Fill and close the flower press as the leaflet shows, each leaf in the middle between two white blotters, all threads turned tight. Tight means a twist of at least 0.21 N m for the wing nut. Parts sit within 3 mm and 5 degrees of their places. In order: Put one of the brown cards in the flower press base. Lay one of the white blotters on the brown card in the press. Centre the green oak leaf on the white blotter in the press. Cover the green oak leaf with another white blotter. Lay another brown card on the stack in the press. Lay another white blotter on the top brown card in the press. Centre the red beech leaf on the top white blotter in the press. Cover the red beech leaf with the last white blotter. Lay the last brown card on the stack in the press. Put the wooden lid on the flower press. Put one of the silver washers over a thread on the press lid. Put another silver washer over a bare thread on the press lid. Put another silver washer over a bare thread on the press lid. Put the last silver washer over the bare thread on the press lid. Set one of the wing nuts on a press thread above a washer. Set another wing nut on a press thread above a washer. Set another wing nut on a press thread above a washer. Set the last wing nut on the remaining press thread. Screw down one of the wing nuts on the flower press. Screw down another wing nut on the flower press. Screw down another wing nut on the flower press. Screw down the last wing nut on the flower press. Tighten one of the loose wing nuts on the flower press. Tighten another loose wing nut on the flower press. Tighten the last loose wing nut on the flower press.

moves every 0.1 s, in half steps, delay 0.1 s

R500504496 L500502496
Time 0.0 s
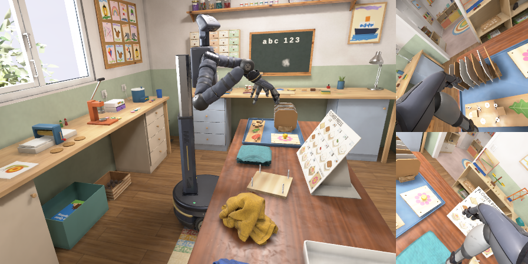C521 R588582578500600500600500501096t515488623i521606624m504606625r487607622l472604602e501582583 L610599701500600500400500499096t515512623i521394624m504394625r487393622l472396602e596549776

hold
Li501500500r500511501l500502501
Li502500500m501500500r500542494l502524507
Li502500500m502500500r502563467l506554496
Lm502500500r503549448l507560468
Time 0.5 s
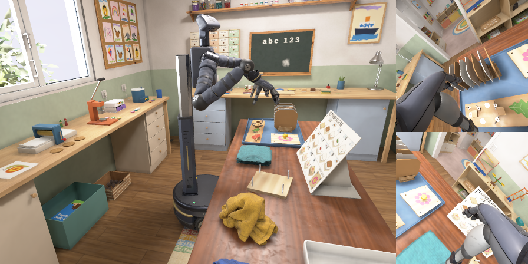C521 R588582578500600500600500501096t515488623i521606624m504606625r487607622l472604602e501582583 L610599700500600500400500499096t515512623i522395624m504394625r487412622l472403606e596549776

Lr502521458l505537455
Ll501510466
hold
Lt500499500i500502501m500501500r500499495l500499494
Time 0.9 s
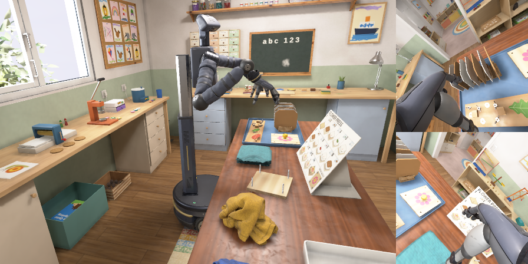C521 R588582578500600500600500501096t515488623i521606624m504606625r487607622l472604602e501582583 L610599700500600500400500499096t515512623i523394624m506394625r490460571l479462566e596549776

L502502498t500491501i500512501m500509500
L502500498t500488501i500514501m500512500l501499498
Lt500485501i501511500m500512500
L500500496t500487500i501510500m500512500
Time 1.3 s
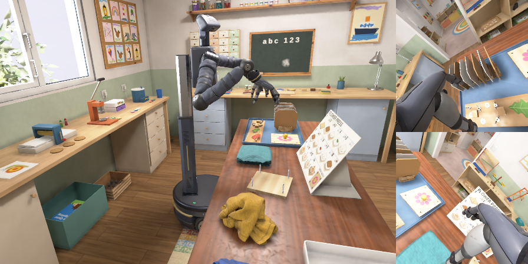C521 R588582578500600500600500501096t515488623i521606624m504606625r487607622l472604602e501582583 L610599701500600500400500499085t515504624i523406626m506402625r490460566l479461560e596549776

Lt500487500i500511500m500512500
Lt500486500i500511500m500512500
Lt500488500i500511500m500512500
Lt500490500i500512500m500512500
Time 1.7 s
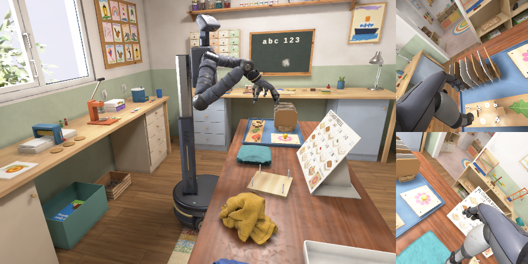C521 R588582578500600500600500501096t515488623i521606624m504606625r487607622l472604602e501582583 L610598700500600500400500499054t515487624i524419626m506417625r490459566l479461560e596549776

Lt500491500i500513500m500512500
L502506496t500491500i500512500m500512500
L503506494t500490500i500507500m500505500
Lt500496500i500504500m500505500
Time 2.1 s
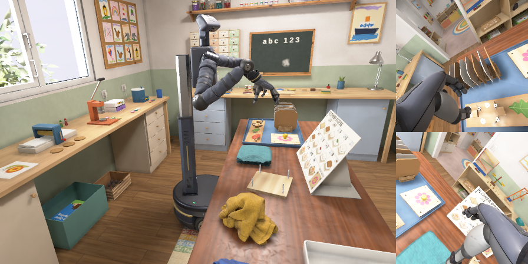C521 R588582578500600500600500501096t515488623i521606624m504606625r487607622l472604602e501582583 L610598700500600500400500499026t515475625i524435626m506433626r490459566l479461560e596549776

L502502496t500496500m500504500
Lt500497499i500503499m500503499
Lt500499500i500501500m500501500
R500492498e502486496 L502492498t500499500e493488533
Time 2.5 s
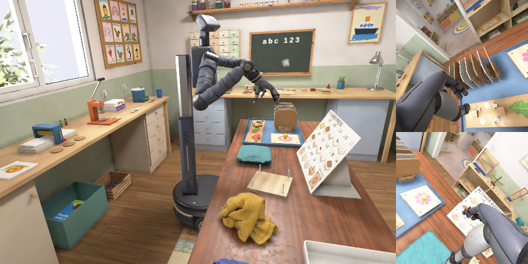C521 R588582578500600500600500501096t515488623i521606624m504606625r487607622l472604602e501582583 L610599700500600500400500499015t515468624i524439626m506438625r490459566l479461560e596549776

R500476496e502470496 L502476498i500499500e493472533
R502462496e505456494 L500460496e493458533
R502454496e507452493 L500454496e493454533
R500454498e507452493 L500454496e493454533
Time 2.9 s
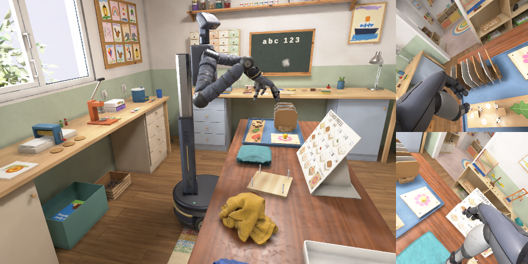C521 R588577578500600500600500501096t515488623i521606624m504606625r487607622l472604602e501578583 L610593700500600500400500499014t515468624i524439625m506438626r490459566l479461560e597544776

R500460496e504456496 L502460496e493458535
R502472496e500460500 L502470496e491464535
R502488496e498472502 Le491476535
L500500498
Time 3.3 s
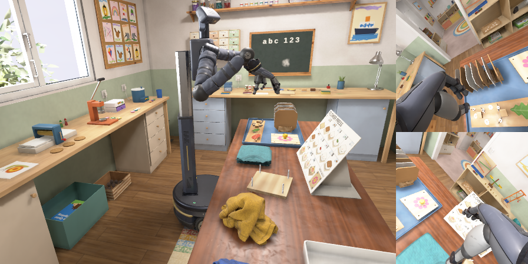C521 R588568578500600500600500501096t515488623i521606624m504606625r487607622l472604602e502569583 L610584700500600500400500499014t515467624i524439625m506438626r490459566l479461560e597535776

hold
hold
hold
hold
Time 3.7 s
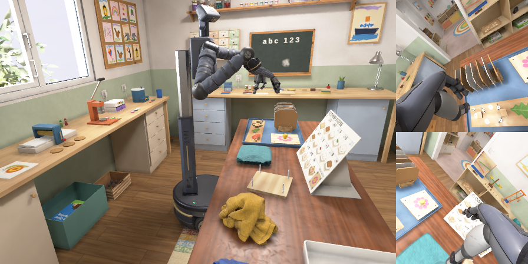C521 R588567578500600500600500501096t515488623i521606624m504606625r487607622l472604602e501568583 L610584700500600500400500499014t515467624i524439625m506438626r490459566l479461560e597534776

B500500498
B500500493
L502502496 B500500486
B500500479
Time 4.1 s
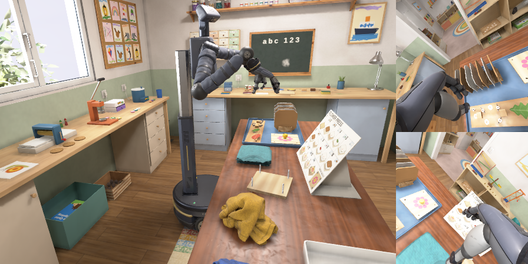C521 R586567577500600500600500500096t515488623i521606624m504606625r487607622l472604602e500568583 L610584699500600500400500500014t515467624i524439625m506438626r490459566l479461560e597534775

L501502494 B500500473
R499502494 L501502494 B500500468
B500500463
B500500457
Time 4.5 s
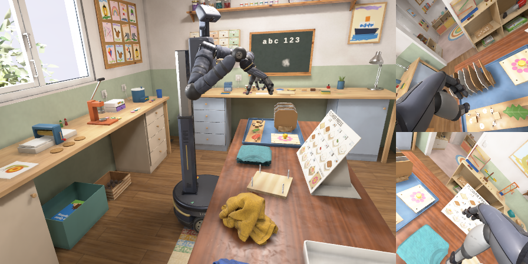C521 R575567570500600500600500491096t515488623i521606624m504606625r487607622l472604602e491568583 L609584690500600500400500509014t515467624i524439625m506438626r490459566l479461560e602534768

R500504496 L500502496 B500500451
B500500446
B500500441
B500500437
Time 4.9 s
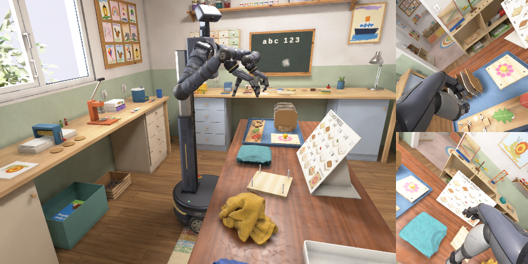C521 R555567560500600500597500476096t515488623i521606624m504606625r487607622l472604602e474568586 L606584673500600500403500523014t515467624i524439625m506438626r490459566l479461560e610534752

R498504496 B500500433
L500504496 B500500429
B500500423
B500500422
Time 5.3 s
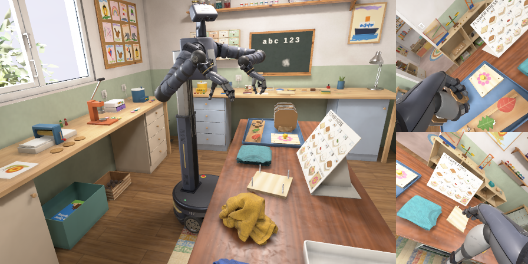C521 R521568550501600501590499457096t515488623i521606624m504606625r487607622l472604602e453567592 L595583650501600500410501543014t515467624i524439625m506438626r490459566l479461560e619534733

R527494517 B500500420
B500500418
L498500498 B500500416
B500500414
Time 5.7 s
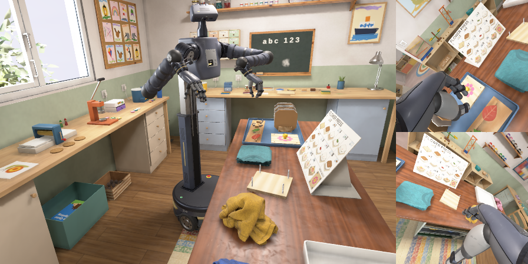C521 R489566552499600499578500437096t515488623i521606624m504606625r487607622l472604602e428566606 L585584632500600499422500563014t515467624i524439625m506438626r490459566l479461560e623534706

B500500412
B500500412
B500500413
B500500414
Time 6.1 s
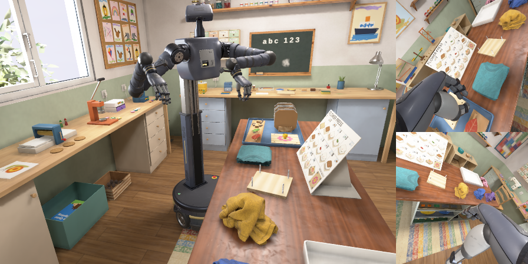C521 R448568559500600500559500419096t515488623i521606624m504606625r487607622l472604602e406566627 L561584611500600500441500581014t515467624i524439625m506438626r490459566l479461560e620534674

B500500415
B501500417
B500500417
B500500419
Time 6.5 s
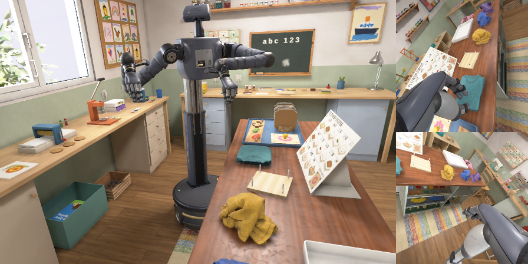C521 R414568576500600500537500407096t515488623i521606624m504606625r487607622l472604602e390566654 L536584599500600500463500593014t515467624i524439625m506438626r490459566l479461560e609534645

B500500422
B500500425
B500500426
B500500431
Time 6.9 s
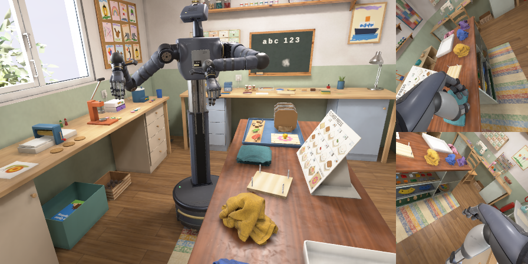C521 R389567600500600500515500401096t515488623i521606624m504606625r487607622l472604602e382566680 L513583594500600500485500599014t515467624i524439625m506438626r490459566l479461560e593534622

B500500437
R501502494 B500500441
B500500446
L504502498 B500500451
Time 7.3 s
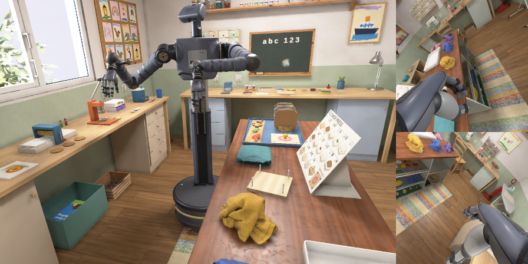C521 R371567622500600500496500400096t515488623i521606624m504606625r487607622l472604602e380566704 L492584593500600500504500600014t515467624i524439625m506438626r490459566l479461560e575534605

R502502496 B500500457
B500500462
R501504494 B500500468
L500504496 B500500474
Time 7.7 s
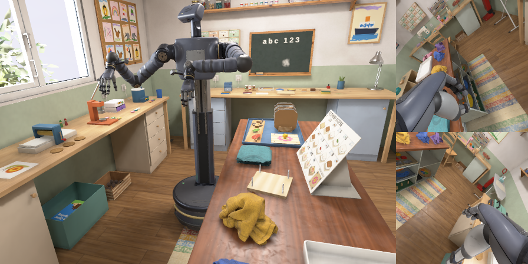C521 R362567639500600500483500401096t515488623i521606624m504606625r487607622l472604602e381566720 L478584595500600500517500599014t515467624i524439625m506438626r490459566l479461560e562534596

R503502494 B500500480
B500500486
L502504496 B500500493
R501502494 B501500498
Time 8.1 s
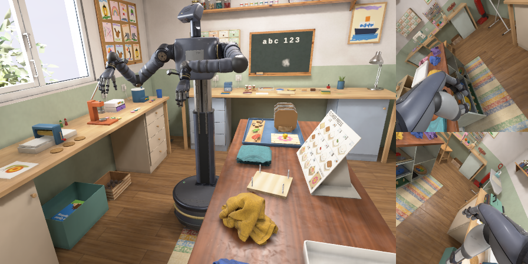C521 R359567646500600500478500402096t515488623i521606624m504606625r487607622l472604602e382566727 L473584596500600500522500598014t515467624i524439625m506438626r490459566l479461560e555534592

B508500500
B517500500
B527500501
B537500501
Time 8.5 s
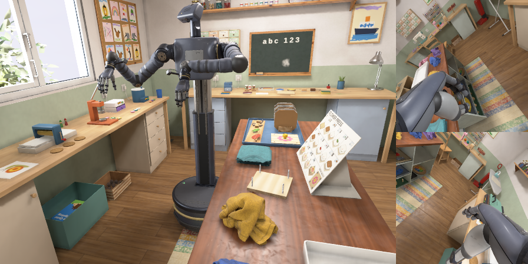C521 R358567643500600499478499402096t515488623i521606624m504606625r487607622l472604602e381566724 L472583593500600499522501598014t515467624i524439625m506438626r490459566l479461560e554534589

B545500500
B552500500
B559500500
B565500501
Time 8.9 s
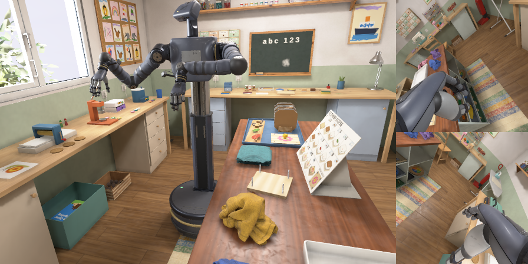C521 R353567621500600500478500402096t515488623i521606624m504606625r487607622l472604602e378566707 L467584571500600500522500598014t515467624i524439625m506438626r490459566l479461560e550534571

B567500500
B568500500
B569500499
B569500499
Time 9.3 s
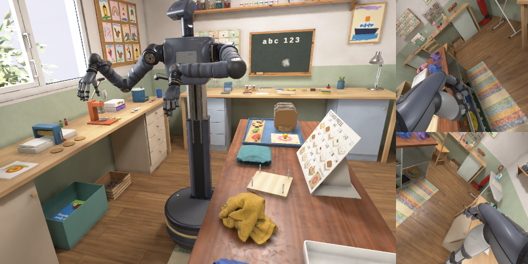C521 R347567594500600499478499402096t515488623i521606624m504606625r487607622l472604602e373567680 L461583544500600499522501598014t515467624i524439625m506438626r490459566l479461560e544534543

B568500500
B564500500
B559500500
B552500500
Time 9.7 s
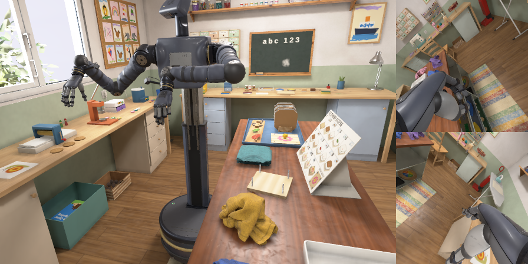C521 R341568565500600500478500402096t515488623i521606624m504606625r487607622l472604602e366567652 L455584515500600500522500598014t515467624i524439625m506438626r490459566l479461560e537534515

B545500500
B537500500
B528500500
B518500500
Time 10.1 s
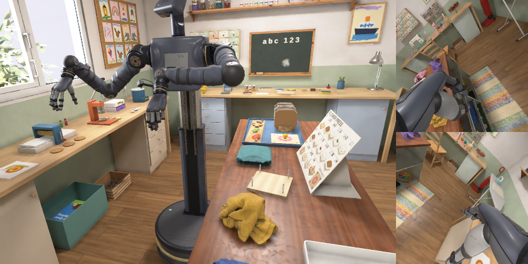C521 R337568547500600500478500402096t515488623i521606624m504606625r487607622l472604602e362567632 L451584497500600500522500598014t515467624i524439625m506438626r490459566l479461560e533534496

R501500506 B508500500
B502500504
B500500513
B500500526
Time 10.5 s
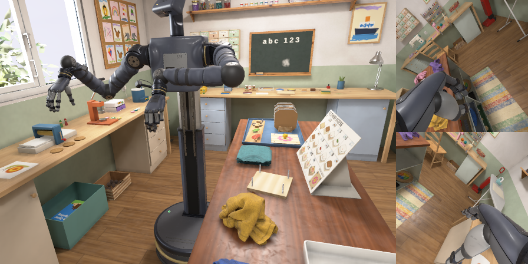C521 R336567543500600500479500402096t515488623i521606624m504606625r487607622l472604602e361567627 L451584495500600500521500598014t515467624i524439625m506438626r490459566l479461560e532534491

R503502494 B499500537
L503504494 B500500547
L504502498 B500500556
R502500500 B500500564
